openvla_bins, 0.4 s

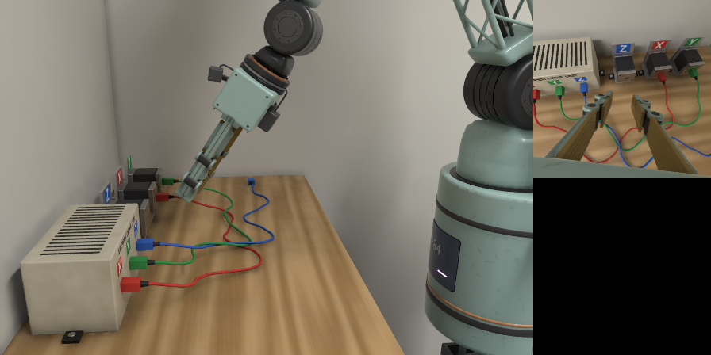R -139 12 905, -55 77 34, 20 -27 94, 45. Base. Camera 413, 0 -95 -30

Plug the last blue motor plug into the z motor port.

148 107 183 128 186 146 65 128 128 128
